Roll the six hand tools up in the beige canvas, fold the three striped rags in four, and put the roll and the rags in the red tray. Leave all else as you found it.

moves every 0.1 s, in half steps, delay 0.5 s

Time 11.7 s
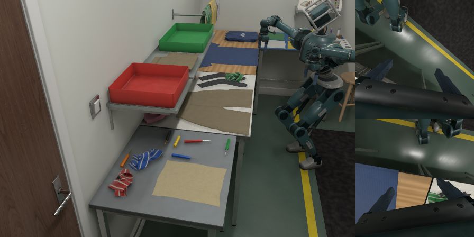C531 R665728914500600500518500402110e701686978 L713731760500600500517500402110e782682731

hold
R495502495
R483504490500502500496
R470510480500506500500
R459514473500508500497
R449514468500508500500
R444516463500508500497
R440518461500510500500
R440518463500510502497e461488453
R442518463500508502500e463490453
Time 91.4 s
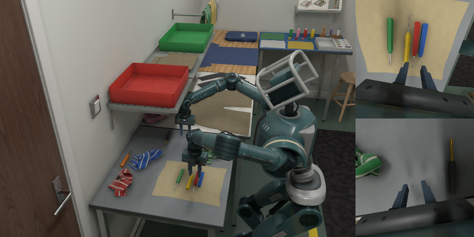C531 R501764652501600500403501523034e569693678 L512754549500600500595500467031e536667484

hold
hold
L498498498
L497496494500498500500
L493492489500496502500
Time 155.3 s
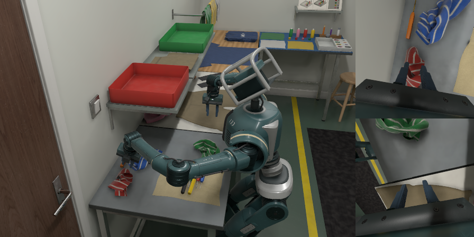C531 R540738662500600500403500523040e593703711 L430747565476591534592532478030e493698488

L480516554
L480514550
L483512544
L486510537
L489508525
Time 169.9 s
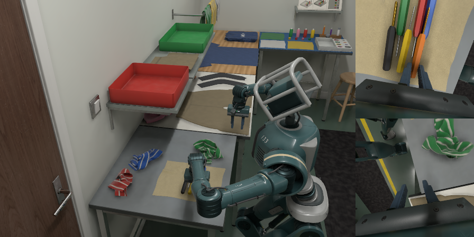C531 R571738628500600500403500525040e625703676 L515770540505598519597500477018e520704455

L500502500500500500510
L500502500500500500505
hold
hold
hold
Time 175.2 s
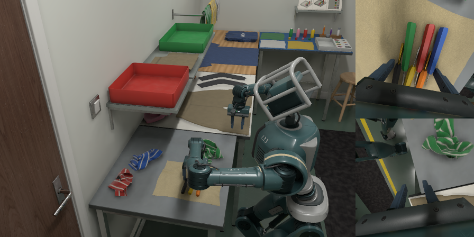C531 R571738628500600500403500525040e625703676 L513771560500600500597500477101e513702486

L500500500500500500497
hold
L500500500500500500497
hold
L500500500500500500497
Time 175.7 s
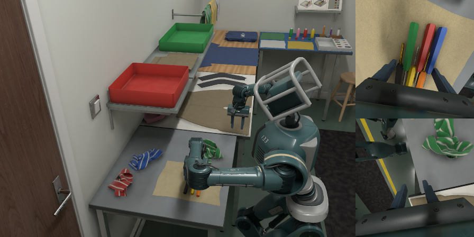C531 R571738628500600500403500525040e625703676 L514771560500600500597500477092e513702486

hold
L500500500500500500497
hold
L500500500500500500497
hold
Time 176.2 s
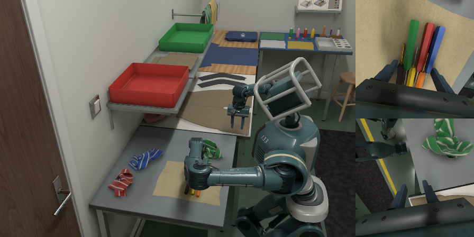C531 R571738628500600500403500525040e625703676 L514771560500600500597500477086e513702486

hold
L500500500500500500513
hold
hold
hold
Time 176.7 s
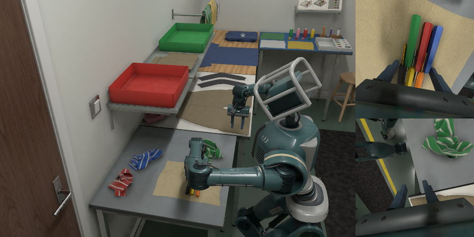C531 R571738628500600500403500525040e625703676 L514771560500600500597500477079e513702486

hold
hold
R495504489498500500500 L500492500
R489506477496500502497 L500482500
R482510466496500502500 L500470498
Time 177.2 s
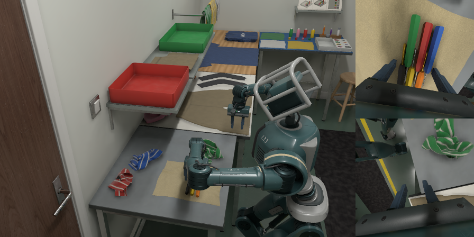C531 R571738628500600500403500525040e625703676 L514771560500600500597500477092e513702486

R477514455494498501496 L503464492500500500491
R474518447492498501500 L508466481502500498500
R470518442490498503500 L514470469506500499485
R470516442490500503500 L517480462508500499500e506488444
R470518442492500503497 L519490458508500497488e509494441
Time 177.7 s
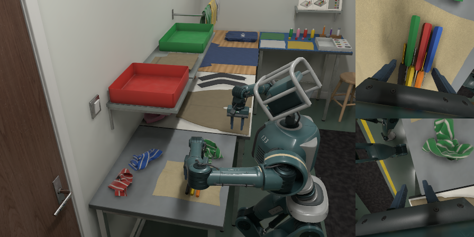C531 R570739625500600498403500525040e623703676 L514770560500600500597500477092e513701486

R471520440492498503500e439508487 L519496456508500497500e513498441
R470518442490498503500 L519496456508500497489
R470522442492500503500 L519496456508500497500
R470528444494500501500 L519496456508500497488
R472532450 L521498456508500497500
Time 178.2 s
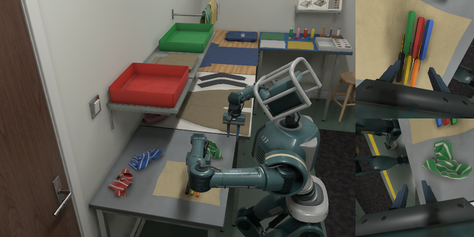C531 R563744611498600491403501524036e606707675 L517761554500600504597501477073e514697477

R473536455 L525500457506500499492
R475538455 L529506461504500498500
R475538455 L532512467502500498497
R477536459 L533516474
R478532463 L531518479
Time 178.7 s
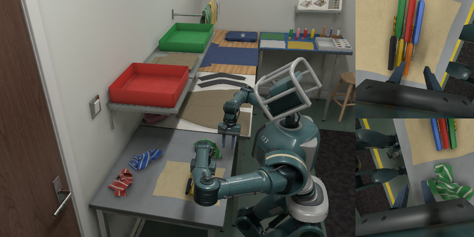C531 R554750595496599484403500523033e588711670 L522760542503599513597500477044e518697460

R483526472 L526514485
R488518481 L517508490
R493508489 L509504495
hold
hold
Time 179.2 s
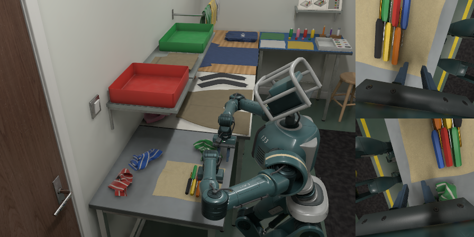C531 R547760583497599484403500523033e574718662 L530762532504599517597500477033e524700448

hold
hold
hold
R500500502
hold
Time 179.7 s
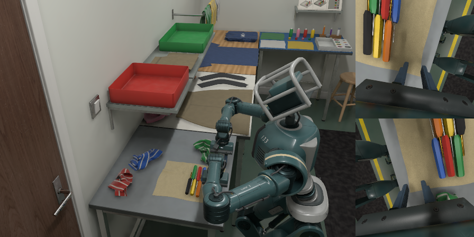C531 R544765578496599483403500523033e570721657 L534764529504599516597500477033e525701446

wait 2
R500504502 L500504500
R500508502 L500508500
R498510502 L500512500
R498512500 L498514498
R498518500 L498518498
R498520502498498502500 L498520498502502500500
R498516502 L500518498
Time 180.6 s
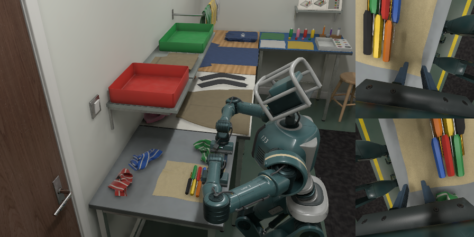C531 R544765578496599483403500523033e570721658 L534765529504599516597500477033e525701446

R500514502500500500500 L500514498
R498510500 L498510500
R498508500 L498508500
hold
hold
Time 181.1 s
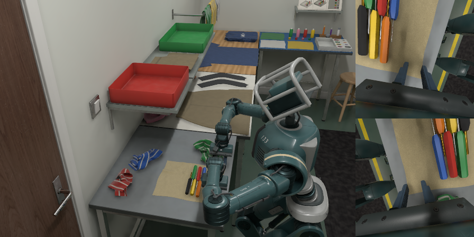C531 R544769579496598483403500523033e571723658 L534769529504598517597500477033e525704445

hold
hold
R500502500 L502502500
R500506498 L502506500
R500506498 L500506502
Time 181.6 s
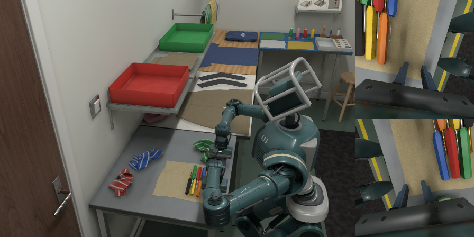C531 R543772579496598483403500523033e572724658 L534772529504598517597500476033e525705445

R500504498 L500506502
R500506500 L500506500500500500497
R498506500500500500496 L500506500500500500492
R496506500 L496504502
R494506501500500500496 L494506501500500500497
hold
R494506501500500500496 L494504501500500500496
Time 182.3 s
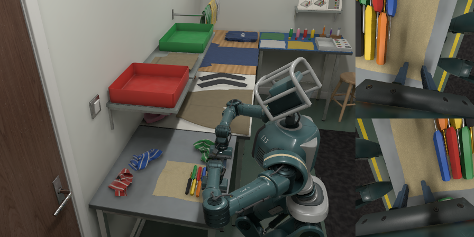C531 R543773579496598483403500523033e572724658 L534772529504598517597500476033e525705446

R494506503
R494506503500500500496 L494506501500498500496
R494506503 L494504501
R494506501500502500496 L494504501500500500496
R494506501 L494506501
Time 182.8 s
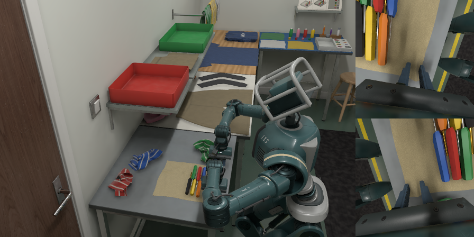C531 R543773579496598483403500522027e572725658 L533772529504598517597500476022e525705446

R494506501500500500496 L494506499500500500497
R494504503 L494504499
R494506503500500500497 L494506501500500500497
L494506501
R496506502502500500497 L496504500
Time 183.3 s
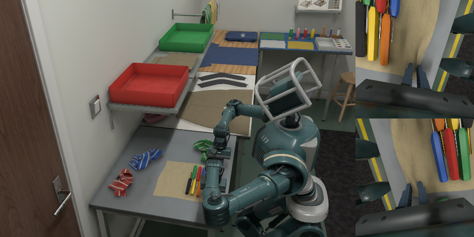C531 R542773579496598483403500523015e572725658 L532772529504598517597500477011e525705446

R494506501 L494506499
hold
L496506500
hold
hold
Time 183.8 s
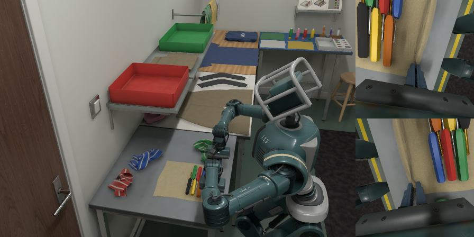C531 R541773579496598482403500523008e571724658 L531772530504598517597500476002e525705446

R498506502
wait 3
R496500504 L496498500
R496494504500502500500 L494492499498498500500
R494484503500502500497 L494484501
R494476503 L494476503
R490472503498500496500 L490474503498500496500
R487472505497500490506 L486474502497500490500
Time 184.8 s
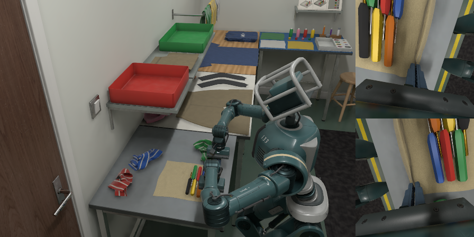C531 R540773579496598483403500522004e571724657 L530772530504598517597500476002e525705446

R485474504497500488500 L483474504497500488500
R481476504497500488500 L483476504497500488500
R479482506497500488500 L479480504497500488500
R475486505498500486500 L475486505496500485500
R473486507498500484500 L475488505496500483500
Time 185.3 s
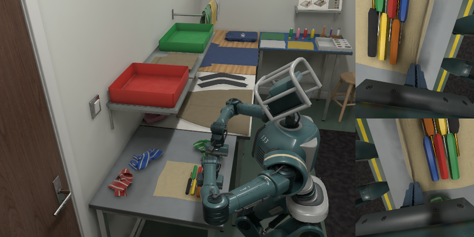C531 R538768580497598482403501523002e570722658 L529767530505599516597499477002e524703447

R473488507496500483500 L475490505496500483500
R475492507496500483500 L475492505496500483500
R475496507496500483500 L473494507496500483500
R475500505496500483500 L473500505496500483500
R475506505496500481500 L477508505496500481500
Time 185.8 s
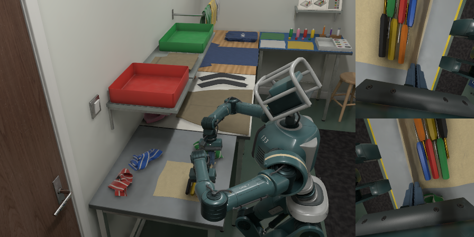C531 R533762581510597480404514523002e567720655 L523761531518598513596486478002e523701450

R477510505496500481500 L479510506494500481500
R477510505496500481500 L477510503494500481500
R479512506496500479500 L479514504496500481500
R481516504496500479500 L481518504496500481500
R483520504496500483500 L481518504496500481500
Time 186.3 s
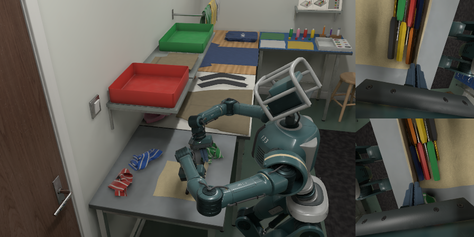C531 R526760583525594476407531522002e562719651 L516759533533594510593469478002e519703456

R485518504498500486500 L486518502496500483500
R490514503497500488500 L490514501495500489500
R492510503499500492500e491494489 L494510499497500494500
hold
L498500500500500498500
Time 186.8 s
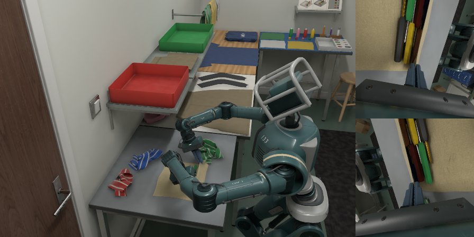C531 R520763584543586472415549520002e557721644 L510763534550586506585452480002e516707464

hold
L500500500
hold
R500500500500500500510 L500500500500500500507
R500500500500500500507
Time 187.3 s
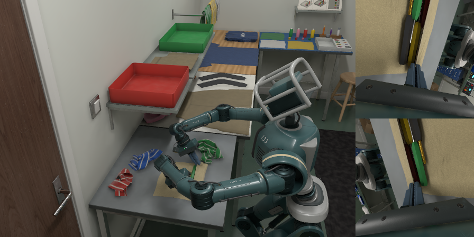C531 R517766585551581470420557519002e554722640 L508766535559581503580443482002e515710470

L500500500
hold
hold
hold
hold
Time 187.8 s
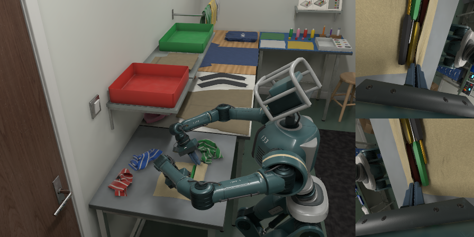C531 R517766585550581470420557519004e554722640 L508766535559581504580442481007e515710470

hold
hold
hold
hold
hold
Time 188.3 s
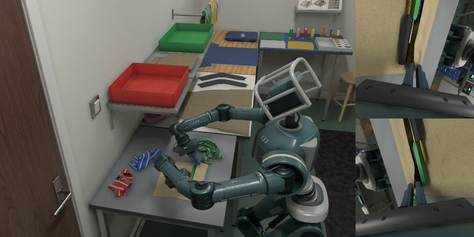C531 R517766585550581470420557519008e554722640 L508766535559581504580442481008e515710470

hold
hold
hold
hold
hold
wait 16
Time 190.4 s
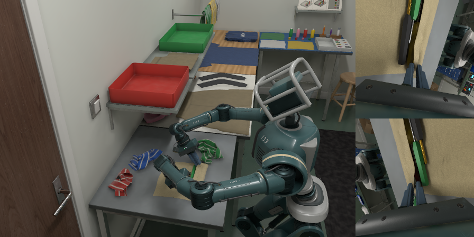C531 R517766585550581470420557519008e554722640 L508766535559581504580442481008e515710470

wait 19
R498496500500500498504 L498496502500500500504
R494492499500500498508e495486495 L494492501500500502507
R490492501500500502500e494482497 L488492503502500504500
R484494502501500506500 L483494504502500504503
R479496504501498506500 L479496506501500506500
R477498505501498508505 L477498505501500508500
R475498507503500510500 L475498505503500510500
R475496507503502512500 L475496505503500512505
R477494505504500517500 L477494505504500517500
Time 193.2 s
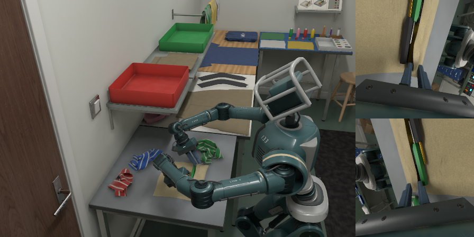C531 R516765585550581470420557519016e553719639 L506764535558582504581444481018e515709470

R479494504504500519506 L479494506504500519503
R479492504504500521500 L481492504504500519500
R479492504504500519500 L481492504504500519503e502482486
R481492504504500519500 L481492504504500519500e503478488
R485494504504500517503 L483492504504500517500e503484488
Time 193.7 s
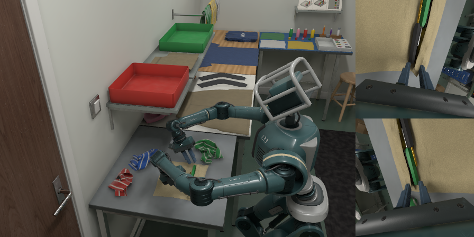C531 R509764587542586472415548520021e552717638 L499763537550587506586452480023e514708472

R490494503503500512500 L488494503503500512500
R492496501503500508500 L492496501503500508500
L496500502
hold
hold
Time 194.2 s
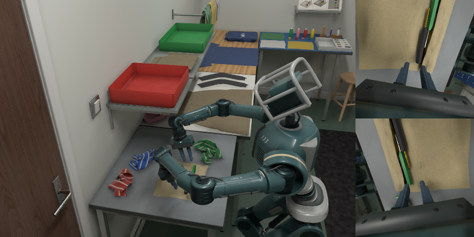C531 R504762588526593476408531522030e553714640 L494761538534594509593469478029e515703469

hold
R492502503500500504500 L492502501500500504500
R481504506501500510503 L482506502501500510503
R473508507504500515500 L471508505504500515500
R467508508504500519500 L463510508504500517500
R459510509504500521500 L457510509504500519500
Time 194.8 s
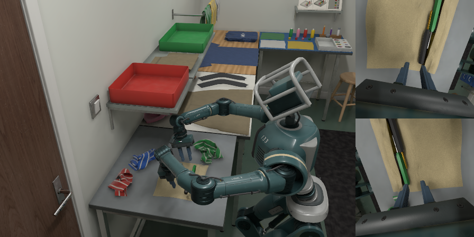C531 R502761588521595477406526522030e553713642 L492761539529595511594474478029e515702468

R456512511504500519500 L454512511504500519500
R456512511503500512500 L455512509502500514500
R457510509503500510500 L455512509503500510500
R459508509503500508500 L459510509503500508500
R465508508501500506500 L465508508501500508500
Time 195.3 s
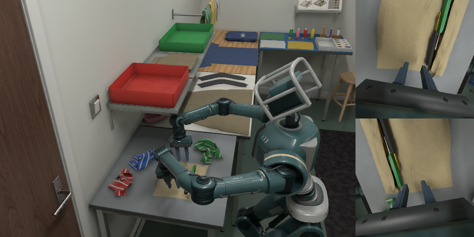C531 R497763590511597479404516523033e554713642 L486762540519597513596484478032e515702469

R473506505501502506500 L473506507501500506500
R481504504 L481504506502500504500
R492502501500500502500 L490502503
R498500502
hold
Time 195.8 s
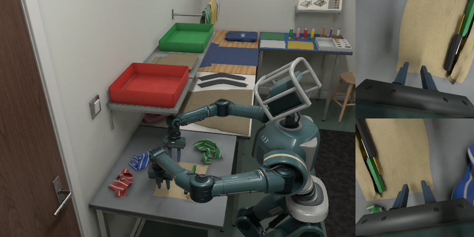C531 R485766593499598482403503523033e551713638 L474765542507598516597497477032e514704473

hold
R500506500 L500504498
R498512500 L500512500
R498518500 L498518500
R498520500 L498520500
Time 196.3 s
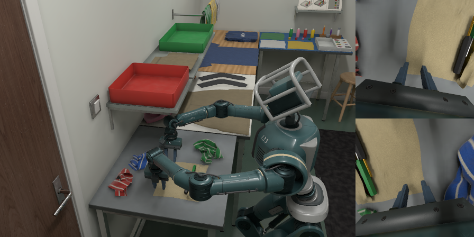C531 R481767594496598483403501523033e550714636 L470766544504598517597500477032e514705475

R498518500502500502500 L498516500
R498512500 L500512502
R500506500 L500508502
hold
L500500500
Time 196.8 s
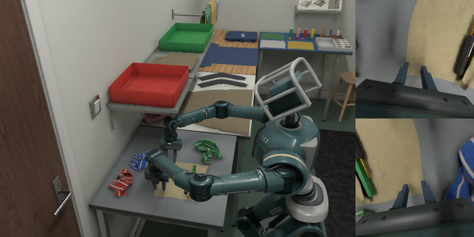C531 R480769594496598483403501523033e550715636 L470769543504598517597500477032e514706476

hold
hold
hold
R498502500
R498504500 L500504500
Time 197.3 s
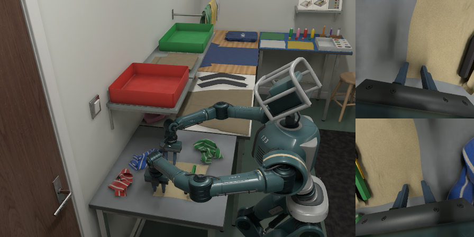C531 R480772594495599483403499523033e550716635 L469771544504598517597500477032e514707476

R500506498 L500506500
R500506498 L500508500
R500506498 L502508502
R500508500
R500508498500498498496 L502508500498500500495
R502508498
R502508498500500500496 L504508500500502498492
R504508498 L506508499
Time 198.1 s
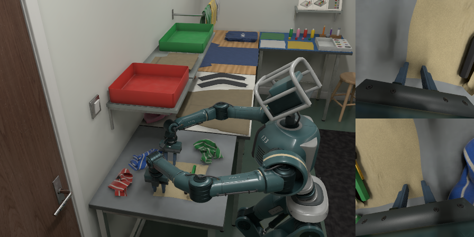C531 R480773594495599483403499523033e550716635 L469772544504598517597500477032e514708476

R504508498500500500496 L506508499500500498497
R506508499 L506508499
R504508500498500500496 L504508498500500500496
R506508501 L506508499
R504508500500500498496 L504508498498500498495
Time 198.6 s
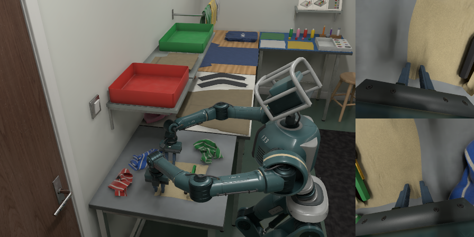C531 R480773593496599484403500523025e550716635 L470772544503599516597500477022e514707476

R506508499 L504508496
R504508498500500500496 L504508498500500498497
R506508499 L506508497
R506508501500500498497 L506508499500500500497
R506508501 L506508499
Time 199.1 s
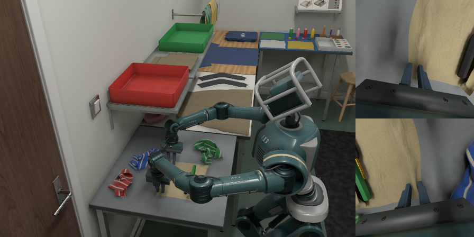C531 R481773593495598483403499523017e551717636 L471772544503598517597501477015e514707475

R504508498 L504508498
R506510499 L504508496
L504508496
R504508500
hold
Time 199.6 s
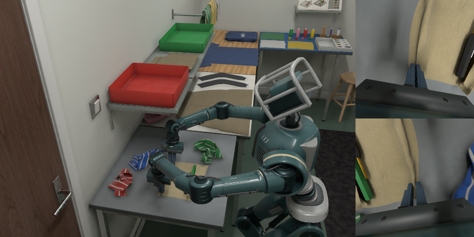C531 R483773593495598483403499523008e551717637 L472772543503599517597501477002e514707474

hold
hold
hold
hold
hold
R504502500502500502500 L504502498500500502500
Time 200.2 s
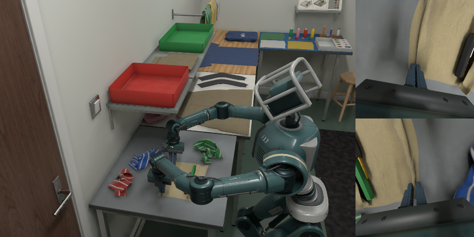C531 R483773593495598483403499523008e551717638 L473772543503598517597501477002e514707473

R506496499501500506500 L506496499501500506500
R506486499503500510500 L506484499503500510500
R506474499502500514500 L506474499503498512500
R508468499504502517500 L508468499504498517500
R510466497504502517500 L510468499504500517500
R515468496504500517500 L514468498504500517500
R519468496502500516500 L519468496504500515500
R521468496502500514500 L519468496504500515500
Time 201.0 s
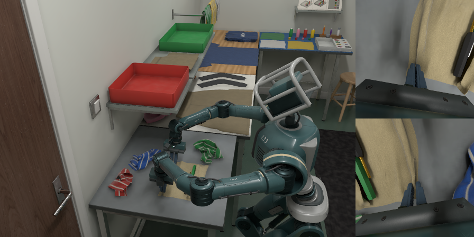C531 R484771592490598485403493523008e553716640 L474770543497598518597507477002e515706470

R521470494502500514500 L519468496502500514500
R523474495503500512500 L523474495503500512500
R527476495503500510500 L527476493503500510500
R529478493503500508500 L529478493501500508500
R531480492501500506500 L531480494501500508500
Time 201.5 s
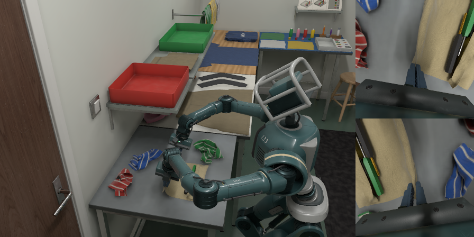C531 R488761592474596488405477523008e558712647 L478761542482596522595523478002e517701462

R531482494501500506500 L531482494501500506500
R533484494503500508500 L531484494501500506500
R535490492501500506500 L533488494501500506500
R535494492502500504500 L535492492501502506500
R533496492502500504500 L533494492501502506500
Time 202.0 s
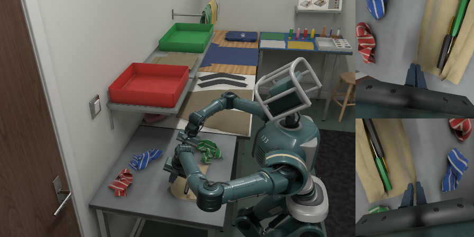C531 R495754590464593491409466522008e562709652 L485754540472593524592533479002e520697455

R529496491502498504500 L531496494502500504500
R523498495 L523496495e505494495
R514498498500500502500 L514498498500500502500e502492496
R508500499 L506500499e502494498
hold
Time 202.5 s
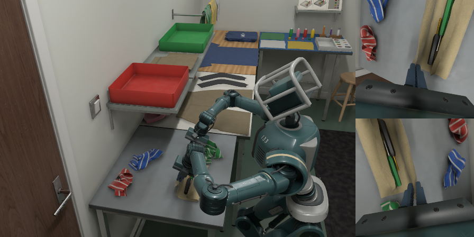C531 R504751588458590493411460522008e565708656 L494750538466591526589539479002e523696450

hold
L500500500
hold
hold
hold
